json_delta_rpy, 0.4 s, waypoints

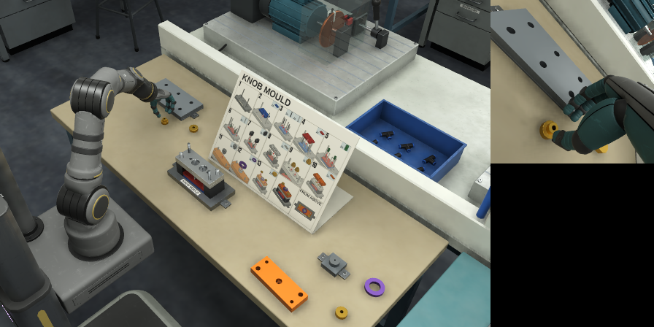R 492 249 47, 0 -1 -100, 100 -1 0, 24, tips 13 22 104, 18 58 105, 4 58 105. Base. Camera -245 -883 1151, 49 50 -71, 71 -70 0

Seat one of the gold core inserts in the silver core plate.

{"arm": {"position": {"x": 0.5, "y": 1.2, "z": -6.3}, "rotation": {"roll": 0.4, "pitch": -0.3, "yaw": 0.0}, "grip": 0.30, "thumb": {"thumb_x": -0.2, "thumb_y": -0.4, "thumb_z": 0.1}, "index": {"index_x": 0.0, "index_y": -0.6, "index_z": -0.6}, "middle": {"middle_x": 0.0, "middle_y": 0.2, "middle_z": 0.0}}, "base": {"forward": 0.0, "left": -0.1, "turn_left": 0.0}}
